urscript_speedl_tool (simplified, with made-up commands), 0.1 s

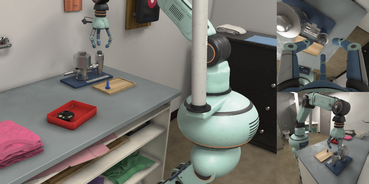R -178 423 1614, 0 100 -1, 68 1 73, 59, tips 0 -37 147, 32 19 147, -32 19 147. Base. Camera 607, 3 39 92, 100 -7 0

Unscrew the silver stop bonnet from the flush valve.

speedl(in_tool([0.002, -0.006, 0.082, 0.00, 0.00, 0.00]), a=5)
rq_move(148)
set_thumb([0.000, 0.000, 0.000])
set_index([0.000, 0.000, 0.000])
set_middle([0.000, 0.000, 0.000])
set_base([0.000, 0.000, 0.00])
